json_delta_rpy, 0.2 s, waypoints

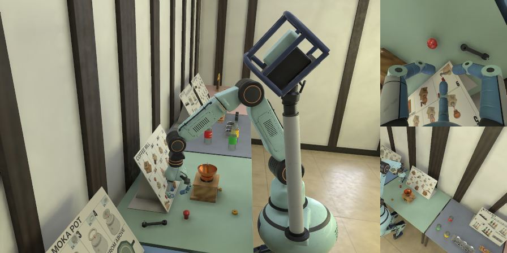R 387 205 115, 1 -3 -100, 91 42 0, 36, tips 0 -26 133, 23 13 133, -22 13 132. Base. Camera -61 1213 855, 34 -87 -36, -93 -37 3

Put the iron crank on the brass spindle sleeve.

{"arm": {"position": {"x": 13.2, "y": 44.5, "z": -34.0}, "rotation": {"roll": 1.5, "pitch": 0.1, "yaw": 5.0}, "grip": 0.26, "thumb": {"thumb_x": 0.0, "thumb_y": 0.1, "thumb_z": 0.0}, "index": {"index_x": 0.5, "index_y": 0.3, "index_z": -0.3}, "middle": {"middle_x": -0.1, "middle_y": 0.0, "middle_z": -0.1}}, "base": {"forward": -0.1, "left": -0.1, "turn_left": 0.0}}
